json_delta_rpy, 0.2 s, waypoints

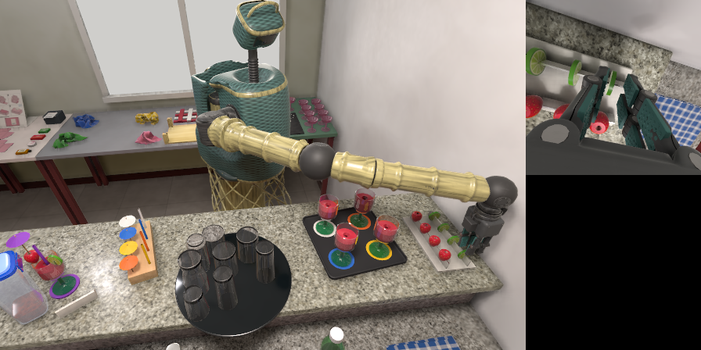R 964 207 1185, 5 10 -99, 88 -47 0, 23. Base. Camera 1094 -667 1954, -66 44 -61, 57 82 -2

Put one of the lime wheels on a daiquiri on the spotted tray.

{"arm": {"position": {"x": -1.6, "y": 1.0, "z": -14.3}}, "base": {"forward": 0.3, "left": 0.0, "turn_left": 0.0}}
